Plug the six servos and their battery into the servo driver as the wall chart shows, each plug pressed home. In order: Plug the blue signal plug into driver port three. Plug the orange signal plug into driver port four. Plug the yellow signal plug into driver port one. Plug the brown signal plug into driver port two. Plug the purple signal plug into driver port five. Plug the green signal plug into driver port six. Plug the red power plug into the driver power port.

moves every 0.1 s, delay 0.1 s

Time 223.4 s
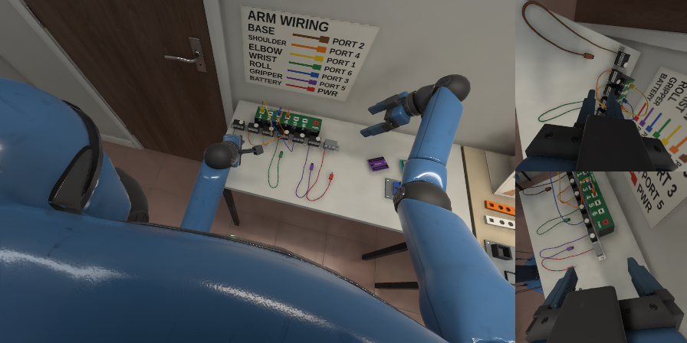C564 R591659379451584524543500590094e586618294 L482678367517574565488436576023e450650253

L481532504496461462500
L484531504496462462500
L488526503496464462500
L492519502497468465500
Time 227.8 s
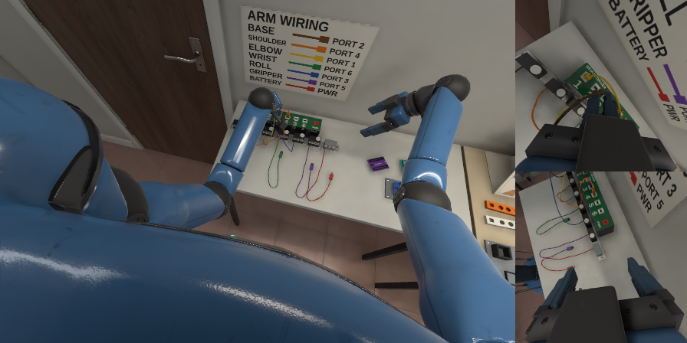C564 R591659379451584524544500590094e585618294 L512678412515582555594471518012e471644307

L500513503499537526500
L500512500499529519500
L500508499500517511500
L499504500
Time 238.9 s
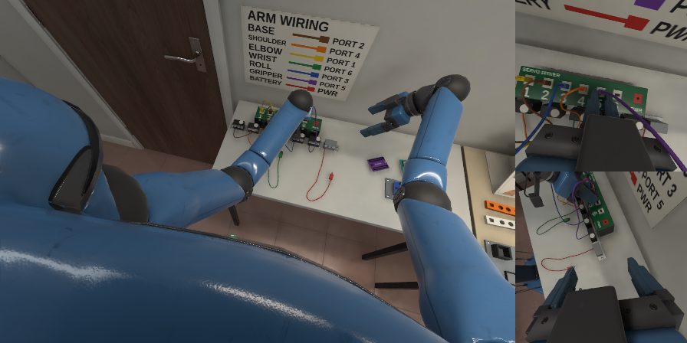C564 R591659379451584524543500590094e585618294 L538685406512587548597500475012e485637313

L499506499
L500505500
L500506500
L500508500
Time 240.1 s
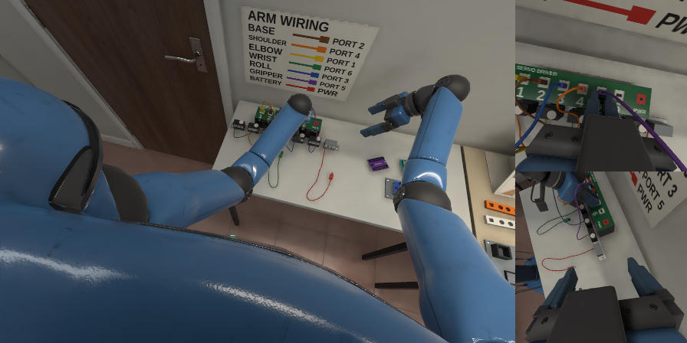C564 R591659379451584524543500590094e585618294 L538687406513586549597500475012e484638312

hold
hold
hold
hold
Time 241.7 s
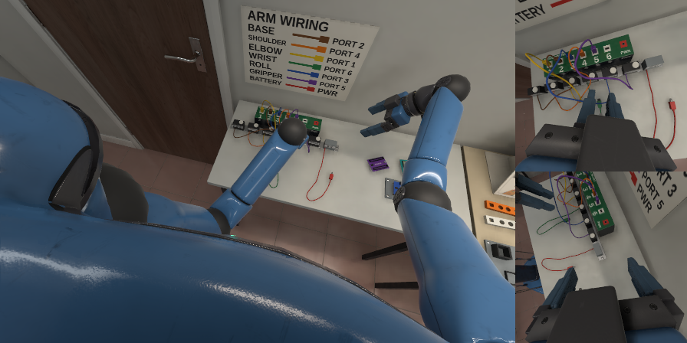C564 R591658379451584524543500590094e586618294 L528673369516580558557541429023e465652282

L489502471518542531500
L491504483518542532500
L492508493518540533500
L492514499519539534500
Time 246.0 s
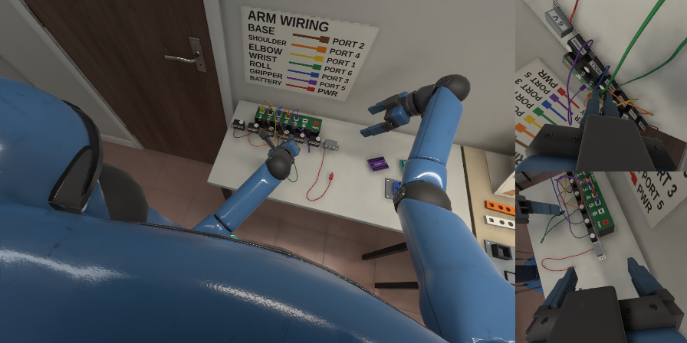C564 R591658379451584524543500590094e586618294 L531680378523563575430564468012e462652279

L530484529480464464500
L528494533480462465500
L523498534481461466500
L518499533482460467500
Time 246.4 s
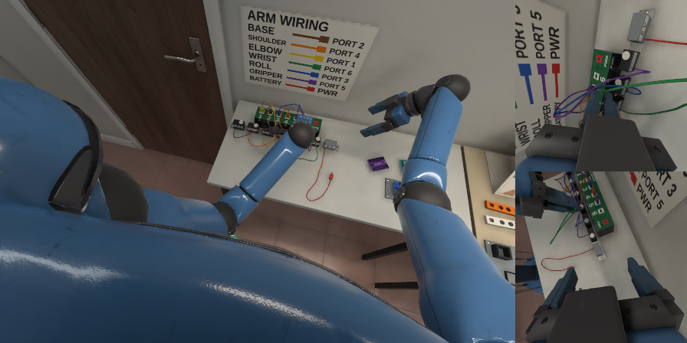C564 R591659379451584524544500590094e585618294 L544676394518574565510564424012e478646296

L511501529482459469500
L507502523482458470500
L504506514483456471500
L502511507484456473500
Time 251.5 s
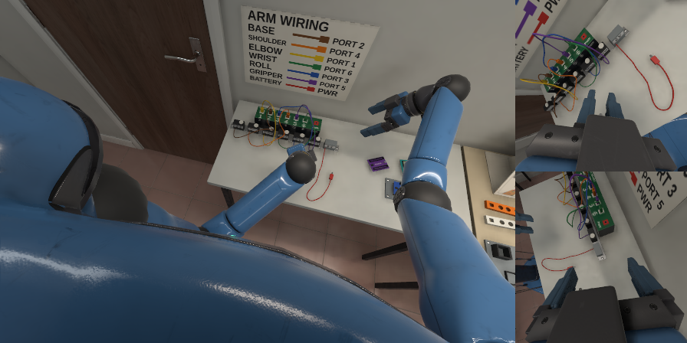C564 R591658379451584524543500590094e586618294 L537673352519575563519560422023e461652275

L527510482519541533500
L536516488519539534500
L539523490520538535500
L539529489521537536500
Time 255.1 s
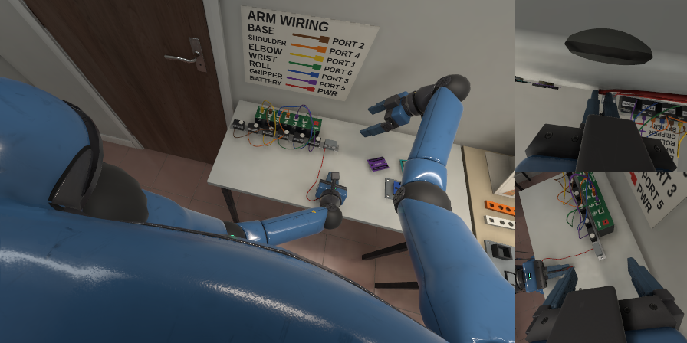C564 R591659379451584524543500590094e585618294 L571700350529550581405503532012e480649280

L497476501489487482500
L493466504483478471500
L488461512480472466500
L482461522479468463500
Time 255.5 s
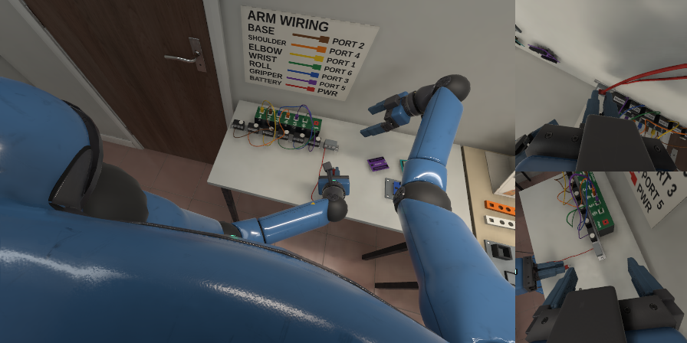C564 R591659379451584524543500590094e585618294 L568687353526558577409542499012e477649280

L478466536479466463500
L476472548479465464500
L479483555480463465500
L484493558480461466500
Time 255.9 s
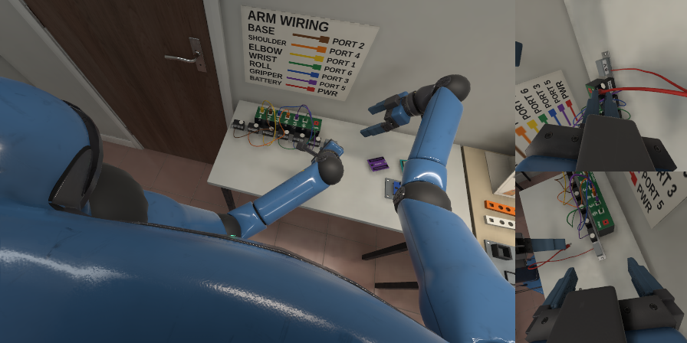C564 R591658379451584524543500590094e586618294 L558676372522568570461572442012e479648288

L492498556481460467500
L500500552481460468500
L505501543482458469500
L506502532483457470500
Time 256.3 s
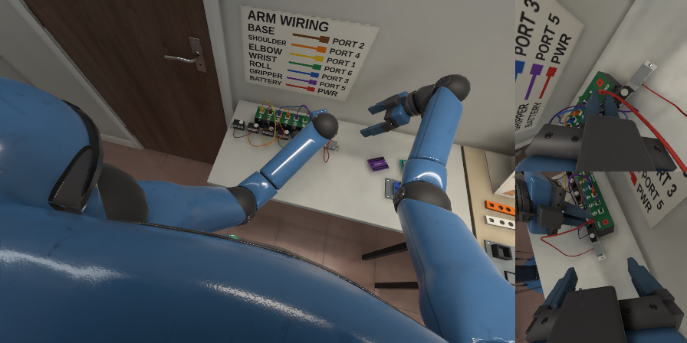C564 R591659379451584524544500590094e585618294 L557676397517579559548546425012e489639305

L505506519483456472500
L503511509484456474500
L501513502487462478500
L500512500490470483500
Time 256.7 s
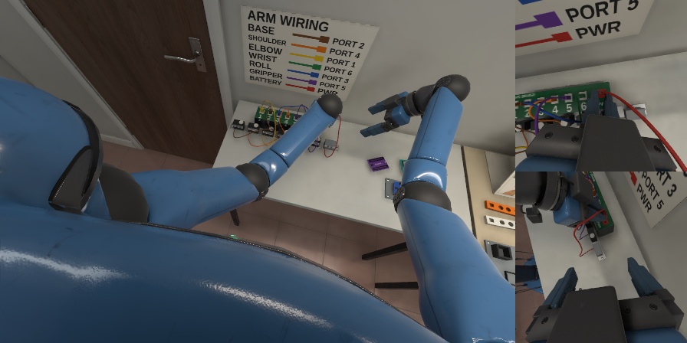C564 R591659379451584524543500590094e585618294 L558680401513585551591510460012e495632313

L500508499494483491500
L500504500498494497500
hold
hold
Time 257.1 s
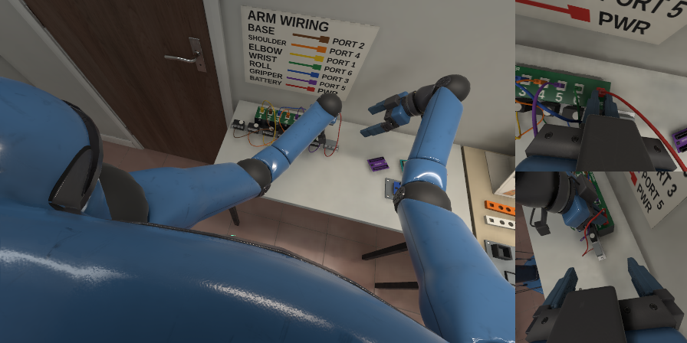C564 R591659379451584524543500590094e585618294 L558683401513587548597500475012e496631315

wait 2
L500500499
L499502499
L499504499
L499505499
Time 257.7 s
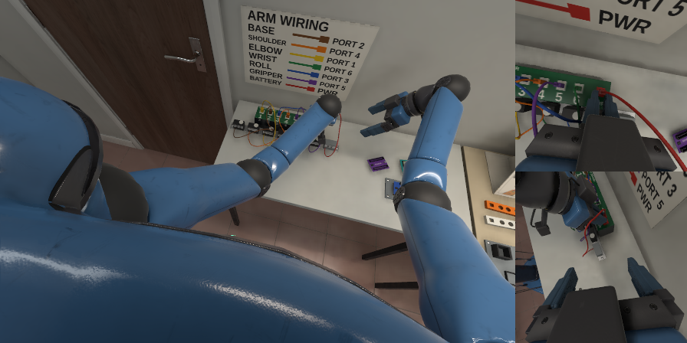C564 R591659379451584524543500590094e585618294 L558684401513587548597500474012e496631314

L499506500
L500507500
L500507500
L500508500
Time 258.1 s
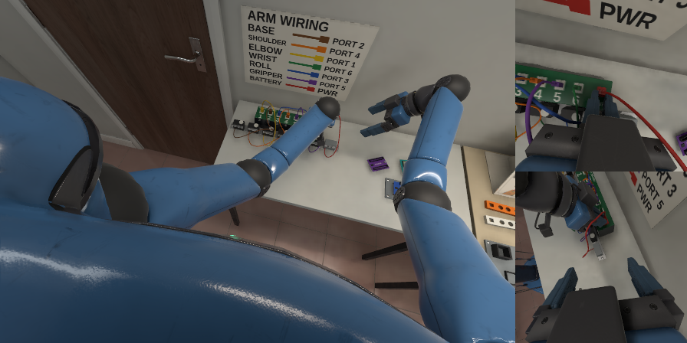C563 R591658379451584524543500590094e586618294 L558686401513586549597500475012e496631315

L500509500
L500511500
L500511500
L500509499
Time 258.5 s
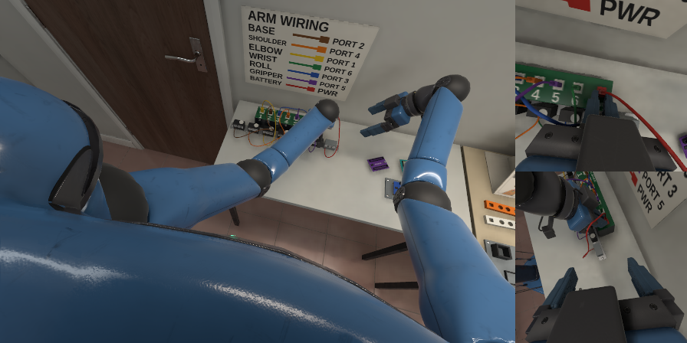C563 R591658380451584524543500590094e586618295 L558687401513586550597500474012e496631315

hold
hold
L500504499
L500501499498500501515
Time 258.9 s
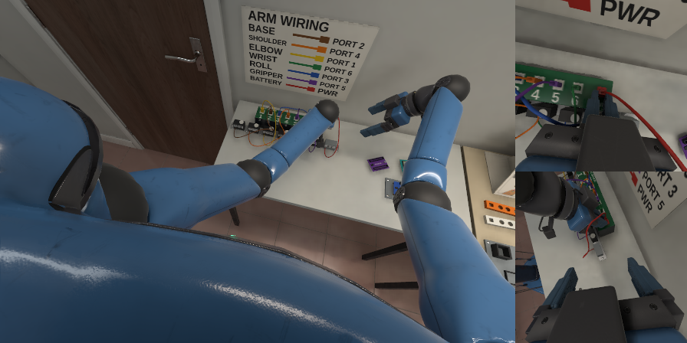C563 R591658379451584524543500590094e586618294 L558687401513586550597500475012e496631315

L500500499498500500511
L500500499499500500500
hold
hold
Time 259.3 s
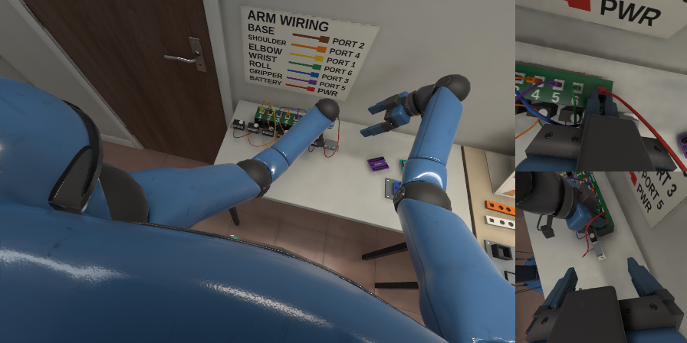C564 R591658379451584524543500590094e586618294 L558687401512587549597500475022e496631314

hold
hold
hold
hold
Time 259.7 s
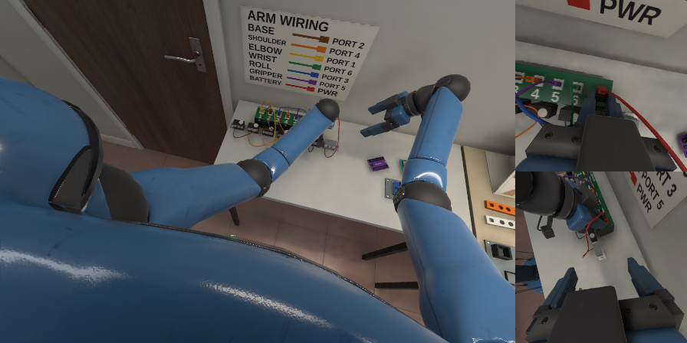C564 R591659379451584524543500590094e585618294 L558687401512587548597500475023e496631314

L499495496
L497488491
L495477481
L492467470
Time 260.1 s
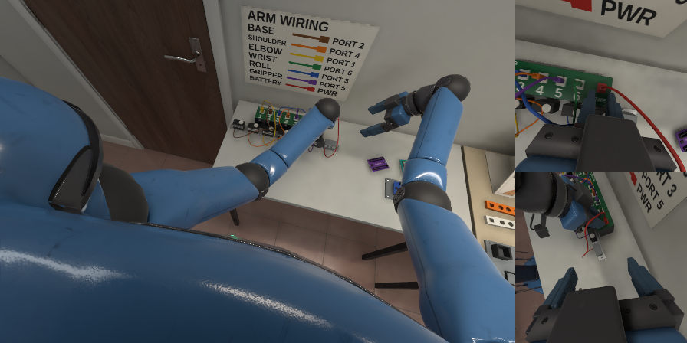C564 R591659379451584523543500590094e585618294 L556680394513587548597500475023e493634311

L489466459
L487469452500500500540
L486475448500500500540
L486481447500500501540
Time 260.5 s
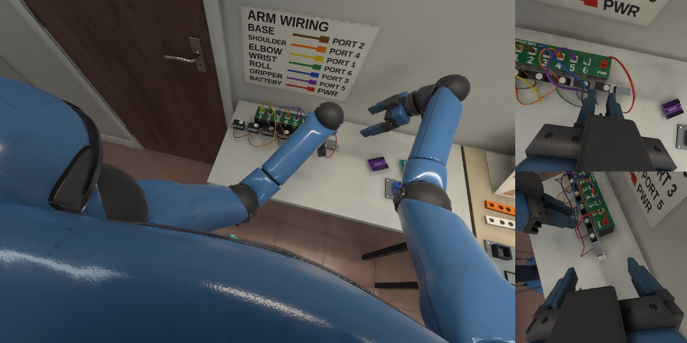C564 R591659379451584524543500590094e586618294 L551667373513586549597500474028e486643298

L487486453499500501540
L490489462499499500540
L494493476500499500540
L497496488500500501531
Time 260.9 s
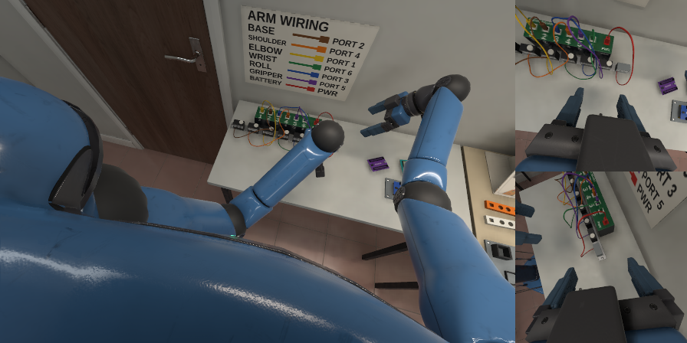C564 R591658379451584524543500590094e586618294 L547663359513586549597500475077e481647290

hold
L500500499
hold
hold
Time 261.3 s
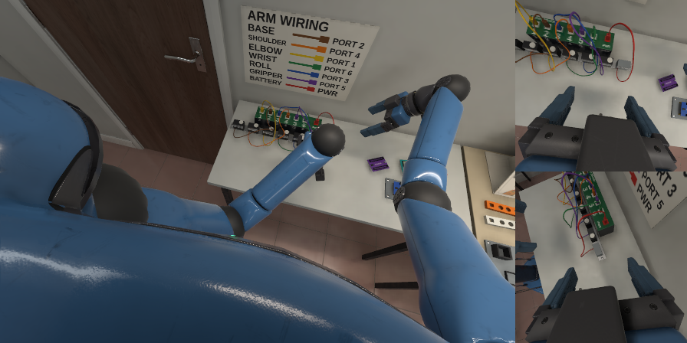C564 R591659379451584524543500590094e585618294 L547663358512587548597500475094e480647289

hold
hold
hold
hold
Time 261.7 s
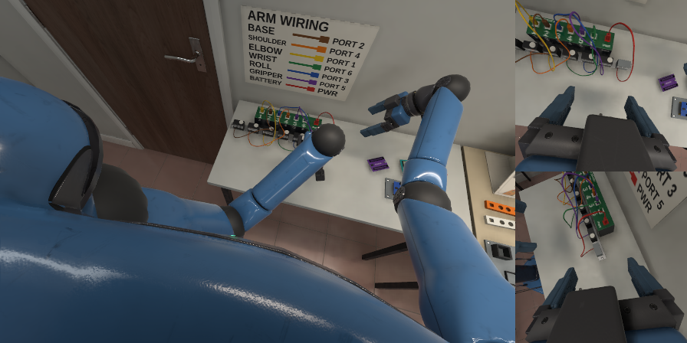C564 R591659379451584524543500590094e585618294 L547663358512587548597500475094e481647289

hold
hold
hold
hold
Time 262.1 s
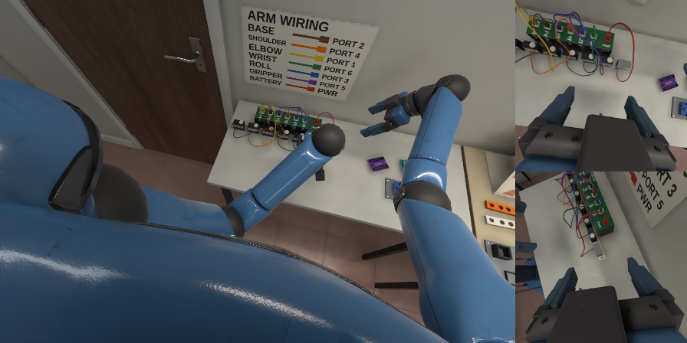C564 R591659379451584524543500590094e585618294 L547663358512587548597500475094e481647289

done
